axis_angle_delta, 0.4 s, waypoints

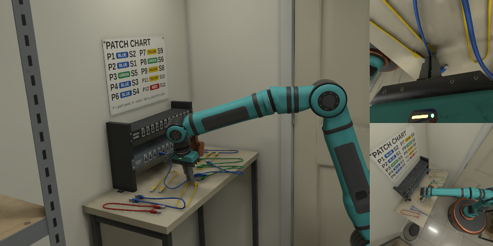R 712 236 30, 0 -27 -96, 100 0 0, 4. Camera -175 1374 599, 60 -76 -23, -79 -61 -6

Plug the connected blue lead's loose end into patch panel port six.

position: 0.0 0.1 0.0; gripper: 2.3
